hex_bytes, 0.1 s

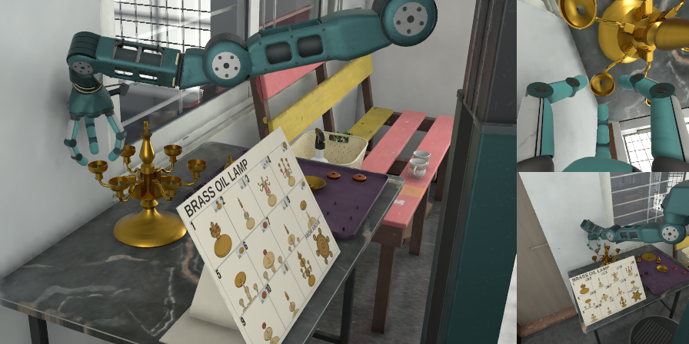R -329 530 1301, 5 100 0, 36 -2 -93, 51, tips 0 -34 152, 29 17 152, -29 17 152. Base. Camera 718, 1 40 92, 100 -3 0

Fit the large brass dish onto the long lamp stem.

7FC7FF79F800800800A75800800800800800800800800800800800800
